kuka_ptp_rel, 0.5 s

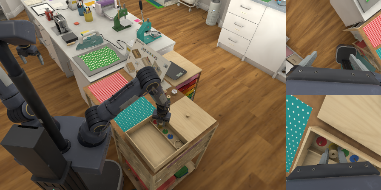R joints 59 33 1 106 -25 25 -27, 277 -516 36, 0 0 -100, -18 -98 0, 27. L joints 5 14 -3 87 -20 76 -3, 461 352 332, 0 0 -100, 0 -100 0, 110. Torso joints 576. Base. Camera -479 -494 1156, 66 9 -74, 12 -99 0

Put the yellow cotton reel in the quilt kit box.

R: PTP_REL {A1 -0.23, A2 -0.06, A3 -0.17, A4 0.16, A5 -0.10, A6 -0.12, A7 0.23}
R: GRIP(41.9)
